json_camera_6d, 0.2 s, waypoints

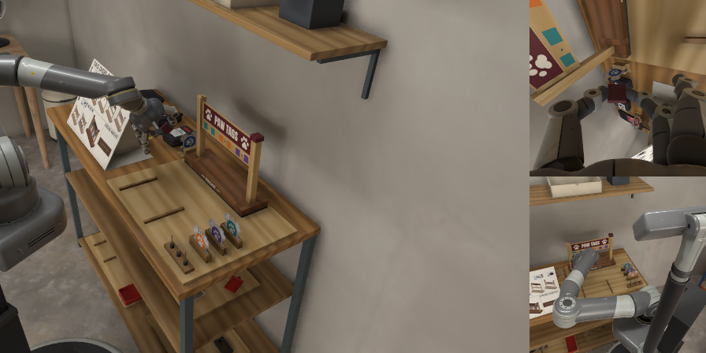R -346 -169 1490, 24 27 93, -82 57 4, 25, tips 0 -27 175, 30 98 175, 0 22 177, -30 95 176. Base. Camera 937, 10 -82 -57
{"arm": {"position": [-0.346, -0.169, 1.490], "rotation": [0.522, 0.775, -0.356, -0.819, 0.571, 0.044], "gripper": 0.025, "thumb": [0.000, -0.027, 0.175], "index": [0.030, 0.098, 0.175], "middle": [0.000, 0.022, 0.177], "ring": [-0.030, 0.095, 0.176]}, "base": [0.000, 0.000, 0.000]}

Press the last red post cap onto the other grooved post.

{"arm": {"position": [-0.319, -0.212, 1.480], "rotation": [0.749, 0.527, -0.402, -0.582, 0.813, -0.018], "gripper": 0.011, "thumb": [0.000, -0.001, 0.164], "index": [0.030, 0.097, 0.176], "middle": [0.000, -0.017, 0.157], "ring": [-0.030, 0.094, 0.176]}, "base": [0.000, 0.000, 0.000]}
